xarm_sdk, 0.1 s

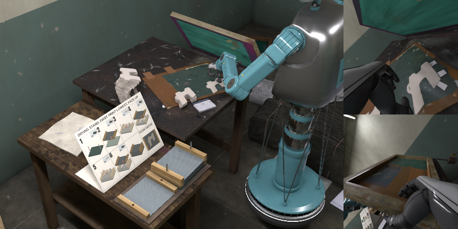R 365 -174 178, -1 100 7, 100 1 0, 52, tips 15 13 124, 21 80 125, 4 80 125. L 499 93 132, 5 -2 -100, -96 27 -5, 27, tips 16 -18 107, 16 -76 107, 6 -44 74. Base. Camera -662 1903 1500, 50 -62 -60, -77 -63 1
right.set_servo_cartesian([365.4, -174.0, 178.3, -0.9, -85.8, -88.5])
right.set_gripper_position(458)
right.move_thumb(15.3, 13.4, 124.1)
right.move_index(21.0, 79.9, 125.2)
right.move_middle(4.2, 80.3, 125.3)
left.set_servo_cartesian([499.5, 92.8, 132.1, -177.1, -0.3, -105.8])
left.set_gripper_position(238)
left.move_thumb(15.8, -17.9, 106.9)
left.move_index(16.2, -76.1, 107.5)
left.move_middle(6.0, -43.6, 73.8)
base.move(0.0, 0.0, 0.0)

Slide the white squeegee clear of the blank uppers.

right.set_servo_cartesian([365.3, -173.7, 178.3, -0.8, -85.8, -88.6])
right.move_thumb(15.4, 13.1, 124.1)
right.move_index(21.0, 80.1, 125.2)
right.move_middle(4.2, 79.9, 125.3)
left.set_servo_cartesian([475.1, 142.0, 132.2, -175.3, -0.3, -107.3])
left.move_thumb(16.0, -17.0, 106.9)
left.move_index(15.9, -75.5, 107.7)
left.move_middle(6.0, -43.6, 73.9)
base.move(-0.1, 0.2, 0.0)
